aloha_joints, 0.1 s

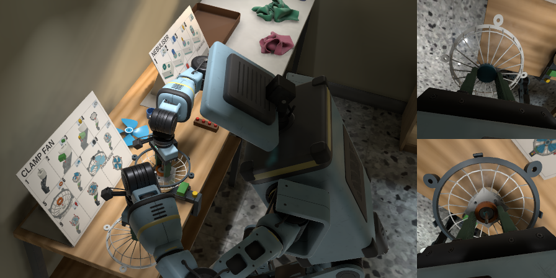R joints 126 16 -88 98 93 -93 40, 477 -13 108, 0 0 -100, 67 -74 0, 46. L joints 129 60 -76 112 -80 106 44, 465 308 196, 0 0 -100, -17 -99 0, 39. Torso joints 311. Base. Camera 229 1087 1303, 7 -73 -68, -98 -17 8
[2.258, 1.055, -1.326, 1.960, -1.391, 1.856, 0.765, 0.36, 2.201, 0.272, -1.534, 1.710, 1.625, -1.617, 0.700, 0.41, 0.311, 0.000, 0.000, 0.000]

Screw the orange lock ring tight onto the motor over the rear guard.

[2.262, 1.055, -1.324, 1.960, -1.389, 1.860, 0.766, 0.00, 2.218, 0.272, -1.548, 1.716, 1.632, -1.605, 1.168, 0.33, 0.309, 0.000, 0.000, 0.000]
